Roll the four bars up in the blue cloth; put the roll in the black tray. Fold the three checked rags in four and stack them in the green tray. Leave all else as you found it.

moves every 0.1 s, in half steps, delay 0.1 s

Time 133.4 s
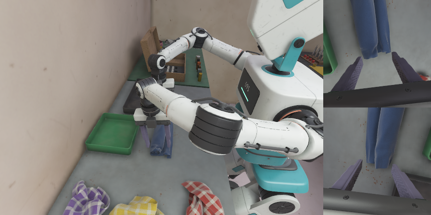C536 R506645433517598498402517511075e545566488 L499645376517598498598483489075e525563313

R480516496499500494467 L481518510499500494469
R478520496499500494500 L477520509499500494500
R479522494499500494488 L479522508499500494489
R483522494499500494500 L483522506499500494500
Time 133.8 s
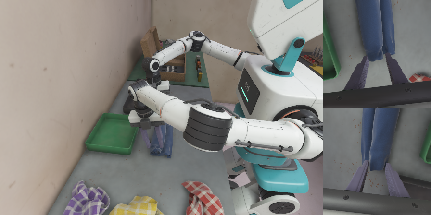C536 R502649432522597497403522511042e542570483 L495649377522597498597478490043e522567319

R488520497500500496500 L487520507500500496500
R494518499 L494518503
R500516500 L500516500
R502518500 L502516500
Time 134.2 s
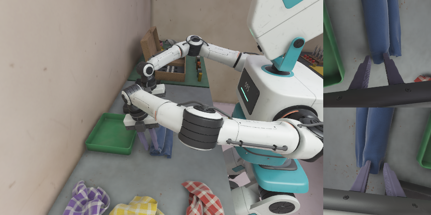C536 R499653432525597497404526510032e539574480 L492653379526597498596474490032e521572323

R502518500 L502518500
R502516500 L502518500
R502512500 L502514498
R502510500 L502508498
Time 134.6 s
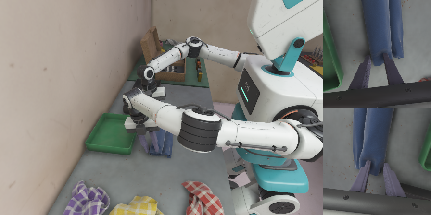C536 R499657432525597497404525510032e539576480 L493657379525597497596475489032e520573323

R502508500 L502506500
L500504500
hold
hold
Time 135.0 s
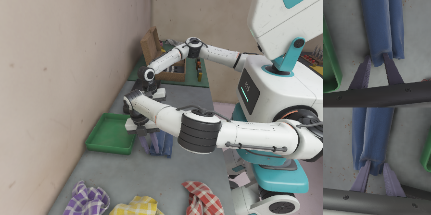C536 R500658432525597497404525510032e539577480 L493658379525597498596475490032e520574322

hold
R500502500500500500493 L500502500500500500495
hold
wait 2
R502502500500500500497 L500502498500500500494
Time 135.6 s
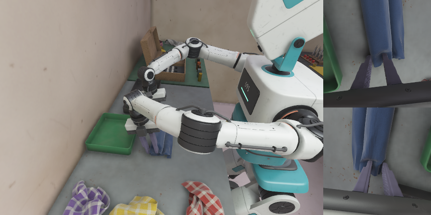C536 R500658431525597497404525510025e539577480 L493658379525597498596474490027e520574322

hold
R502502500500500500494 L502502500498500500496
L502502500
R502502500500500500496 L502504498500500500494
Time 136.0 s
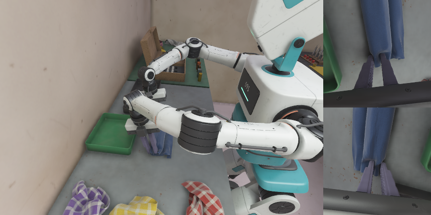C536 R500658431525597497404525510017e539577481 L494658379526597497596474490018e520574322

R502504500 L502504498
R502504500
hold
R502502500500500500493 L500504500500500500493
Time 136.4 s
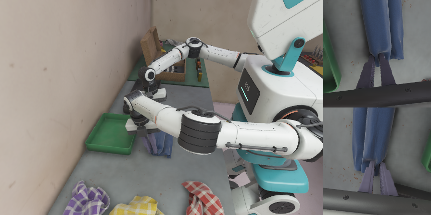C536 R500659431525597497404525510014e539577481 L494658379526597498596474490013e520574322

R500504500502500500493 L500504498500500500493
Re499494494
hold
hold
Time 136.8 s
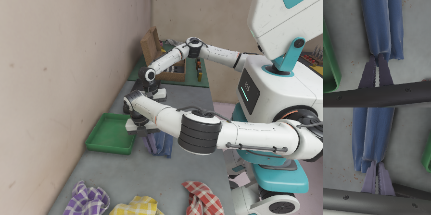C536 R500659431525597497404525511007e539576480 L494658379526597498596474490008e520574322

hold
R502504502
hold
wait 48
R502502502500500502500 L502502500498502504500
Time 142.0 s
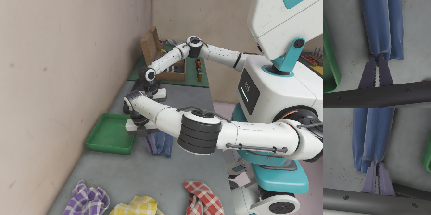C536 R500658431525597497404525511007e540576480 L494658379526597498596474490008e520574322

R502500500501500506500 L504500500499502508500
R502494500503498512500 L504494500500500514500
R504490500504498517500 L504490498502500518500
R504486500504500523490 L504486500502500520500
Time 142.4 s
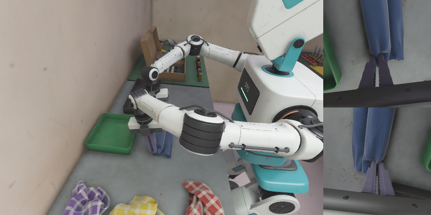C536 R501658431518598498402518510006e541574482 L494658379518598498598482490008e521572320

R504484498501500524500 L506482501501500524500
R504482498501500524500 L506482501503500525500e517460476
R506484499503500525500 L506484501503500525500
R506486499503500525500 L506486499503500525500
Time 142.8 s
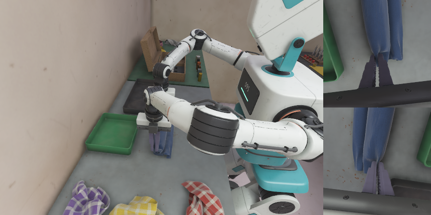C536 R502654431500600500401500511004e545568488 L495654379500600500599500489007e524565314

R508486499501500524500e520470516 L508488499503500525500
R510486499501500524500 L510488499503500527500
R514486498503500527500 L512486499503500527500
R514490498505500529500 L514488498503500527500
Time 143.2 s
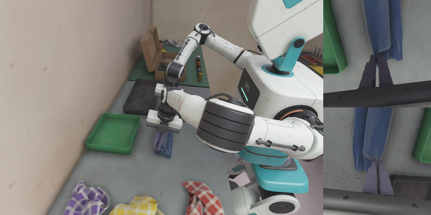C536 R504652431481598502402481511004e549562492 L497652379480598502597520489007e528558310

R514490498503500528500 L514490498503500528500
R514492500503500528500 L514492498503500528500
R514494500503500528500 L514494498503500528500
R514498500503500528500 L514498498503500528500
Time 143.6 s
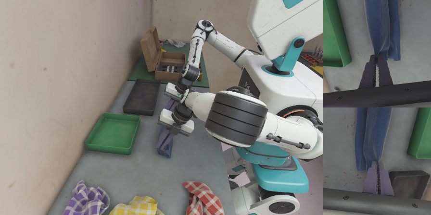C536 R506650430463593504408462510004e552558494 L500650378463593504592538490007e530553309

R514500500505500529500e492496485 L514500498503500528500
R516500498505500531500e485500476 L516500498503498530500
R516498498504500533500e479508473 L516500498502500532500
R516500498503500530500e473518469 L516500498503500530500e483510546
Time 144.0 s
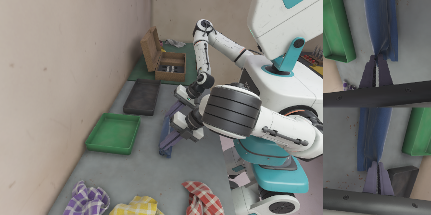C536 R510650430440580507420440508004e551558491 L504650378441580506580560491007e530552313

R512500497503500527500e472520467 L512498499503500527500e483514548
R510500499502500520500e477518469 L510498499502500520500e485516541
R508498499500500514500 L506500499502500514500e491514529
L504500500
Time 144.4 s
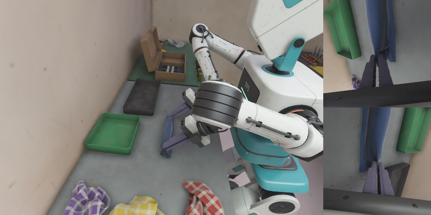C536 R513650430427568508432427507004e545561485 L507650378427568508568573492007e526555322

hold
R500500500
hold
hold
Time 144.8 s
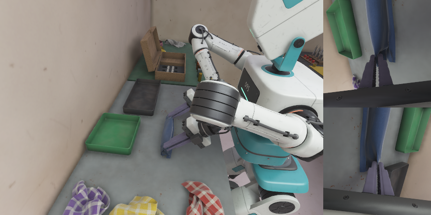C536 R513650430426567508433426507004e545562484 L507650378426567509566574493007e526556324

R504500500500500498500 L502500498500498498500
R506502499500500496500 L506502499499498494500
R510504499499500492500 L512504497499500490500
R512506499497500488500 L514504498499500488500
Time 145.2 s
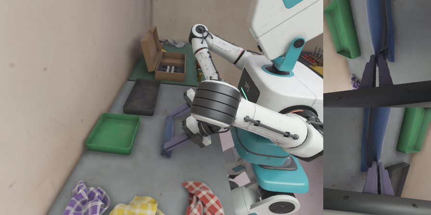C536 R514650429428569508432427507004e545562484 L508650378428569508569572493007e526556323

R512506499498500486500 L516506498497500488500
R512506497499500488500 L514508500499500488500
R512506497499500490500 L512508499499500490500
R512508499499500492500 L510508497499500492500
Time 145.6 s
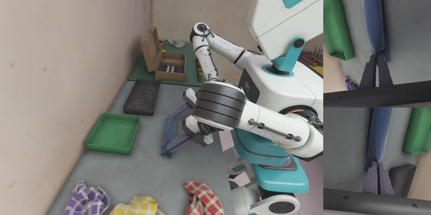C536 R516651429434575507425434508004e546561486 L511651377435575507575566493007e527555320

R510512501499500494500 L510508499499500494500
R510514499501500494500 L510510499499500494500
R508512499501500494500 L508512499
R508510499 L506510499500500496500
